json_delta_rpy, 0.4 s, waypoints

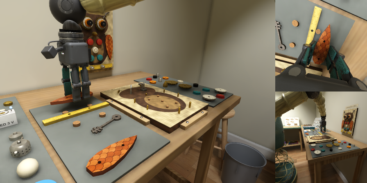R 747 31 836, 1 0 -100, 100 7 1, 42. Camera 288 202 1008, 69 -64 -34, -67 -74 3

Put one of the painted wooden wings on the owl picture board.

{"arm": {"position": {"x": -44.9, "y": -45.9, "z": 18.3}, "rotation": {"roll": -0.1, "pitch": 0.6, "yaw": 28.0}, "grip": 0.26}}
